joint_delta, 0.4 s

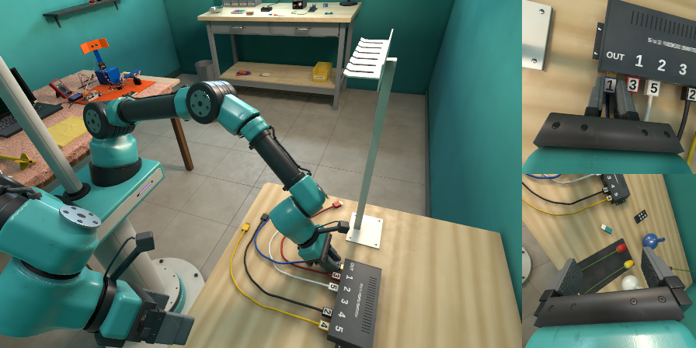R joints 4 24 104 24 20 71, 647 -299 275, 56 38 -74, 83 -31 47, 94. L joints -7 72 59 113 -22 57, 855 51 24, 65 0 -76, 0 -100 0, 19. Camera 897 -426 736, -33 69 -64, 92 37 -8

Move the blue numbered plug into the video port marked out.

L502505487518500479482
